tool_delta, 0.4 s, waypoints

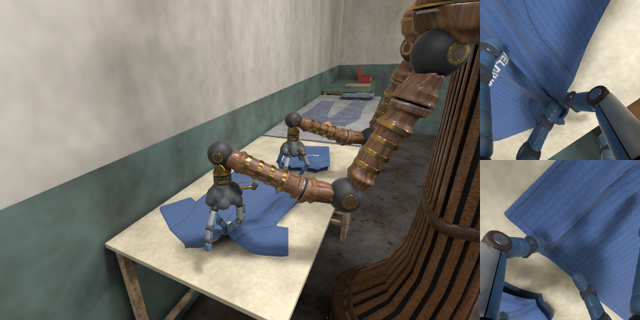R 243 630 1286, 0 100 0, -87 0 50, 68, tips 0 -44 179, 146 0 158, 0 44 179, -145 0 158. L -80 588 786, 0 100 0, 87 0 -50, 0, tips 0 10 175, 115 0 177, 0 -9 173, -116 0 177. Base. Camera 1492, -2 39 92, 100 6 0

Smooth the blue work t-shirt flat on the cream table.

R502487517500500500500t500500500i500500500m500500500r500500500 L500500500500500500501t500483488i500500500m500525481r500500500
